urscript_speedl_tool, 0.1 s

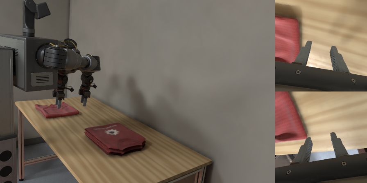R -532 522 1658, -14 97 20, 53 24 -81, 44. L -372 520 1764, -14 97 20, 53 24 -81, 44. Base. Camera 665, 2 22 98, 100 -10 0

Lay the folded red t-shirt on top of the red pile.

speedl(in_tool([-0.017, -0.065, 0.064, 0.46, -0.04, -0.13]), a=5) # right
rq_move(153) # right
speedl(in_tool([-0.014, -0.082, 0.066, 0.38, -0.03, -0.13]), a=5) # left
rq_move(152) # left
set_base([0.000, 0.000, 0.00])
